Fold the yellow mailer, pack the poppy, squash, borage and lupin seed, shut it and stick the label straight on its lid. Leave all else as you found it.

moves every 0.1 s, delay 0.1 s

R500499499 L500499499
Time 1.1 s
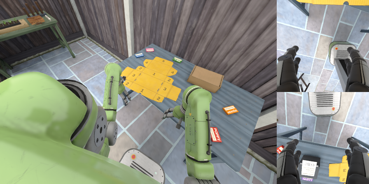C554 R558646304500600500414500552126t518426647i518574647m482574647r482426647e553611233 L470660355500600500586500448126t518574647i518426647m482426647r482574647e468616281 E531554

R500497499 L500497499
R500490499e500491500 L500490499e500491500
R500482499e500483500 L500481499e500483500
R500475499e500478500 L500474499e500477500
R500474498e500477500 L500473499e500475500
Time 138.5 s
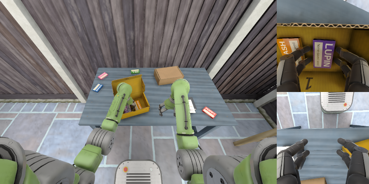C552 R554659332500600500400500500080t518452646i518548646m482548647r482452647e553617258 L481688357498600505405500470068t518542646i518458647m482458647r482542647e463625279 E500552

L503453489
L502443482499500500500
L498447475497501500500t500502501i500497500m500497500r500503500e498485489
L489457471496504499500t500503501
L477468469496507499500t500502500
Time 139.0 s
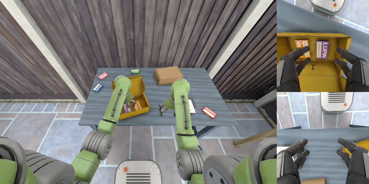C552 R554659332500600500400500500080t518452646i518548646m482548647r482452647e553617258 L480665348499600503404500472072t518544647i518456647m482456647r482544647e462619273 E500552

L463480470497511500500t500504500i500496500m500496500r500504500
L453489472497514500500
L452496475498514500500
L456499479499513500500
L467500484499510501500
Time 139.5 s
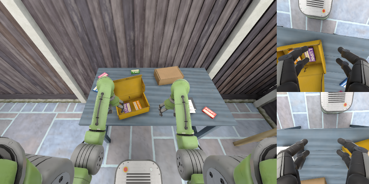C552 R554659333500600500400500500080t518452646i518548646m482548647r482452647e553617259 L460659335501600501400501494079t518548647i518453647m482452647r482547647e455618261 E500552

L478500489499507501500
L490500494
hold
L500499499
hold
hold
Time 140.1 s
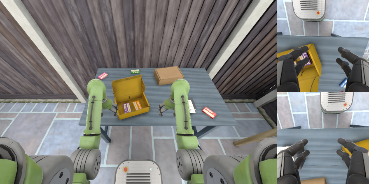C552 R554659333500600500400500500080t518452646i518548646m482548647r482452647e553617258 L454659332500600500400500500079t518548647i518452647m482452647r482547647e454619259 E500552

B503506497
B509516491
B516528483
B523538477
B528547472
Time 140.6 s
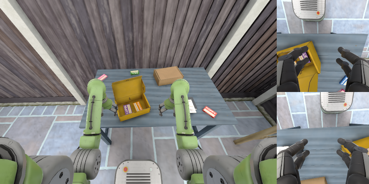C552 R552659333500600500400500500080t518452646i518548646m482548647r482452647e551617260 L452659333499600500400499500079t518548647i518452647m482452647r482547647e452619260 E500552

L496502502 B531553469
B533556466
B534557465
B534556466
B531552469
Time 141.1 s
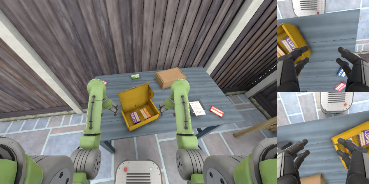C552 R554659333500600500400500500080t518452646i518548646m482548647r482452647e554617259 L454659333500600500400500500079t518548647i518452647m482452647r482547647e455619259 E500552

B528546473
B522537477
B516527483
B509516490
hold
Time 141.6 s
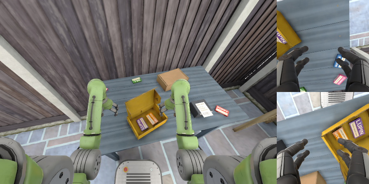C552 R555659332500600500400500500080t518452646i518548646m482548647r482452647e555617257 L455659332500600500400500500079t518548647i518452647m482452647r482547647e456618257 E500552

hold
hold
hold
hold
hold
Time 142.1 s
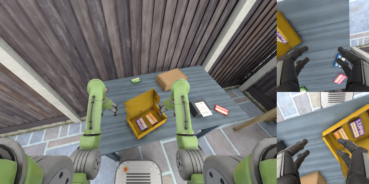C552 R553659333500600500400500500080t518452646i518548646m482548647r482452647e553617259 L453659333500600500400500500079t518548647i518452647m482452647r482547647e454619259 E500552

hold
hold
hold
hold
L484503517500503500500t500501500i500498500m500498500r500502500
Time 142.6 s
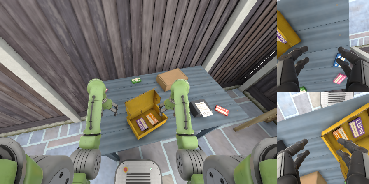C552 R554659333500600500400500500080t518452646i518548646m482548647r482452647e553617259 L454659332500600500400500500079t518548647i518452647m482452647r482547647e454619259 E500552

L466507536500505500500t500502500i500497500r500503500e492499536
L457508547500506500500m500498500
L457508545501506500500
L462507540501506500500
L468505533501505501500
